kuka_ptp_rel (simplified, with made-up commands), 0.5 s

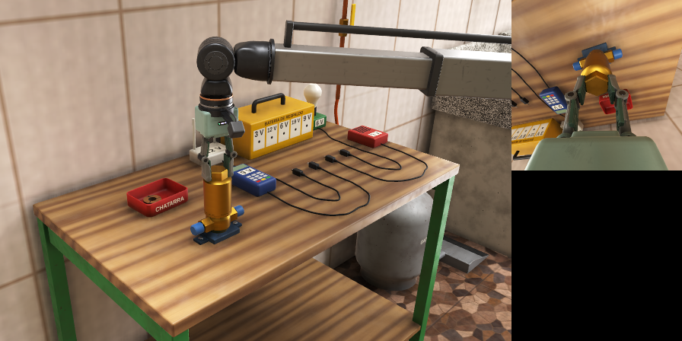R joints -49 93 277 277 0 -93 65, 712 766 149, 0 0 -100, 28 96 0, 35. Torso joints 585. Camera -34 1407 602, 64 -64 -42, -70 -71 2

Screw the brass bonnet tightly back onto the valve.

PTP_REL {A1 -0.01, A2 -0.03, A3 0.5, A4 0.5, A5 0.07, A6 -0.09, A7 47.12}
GRIP(0.4)
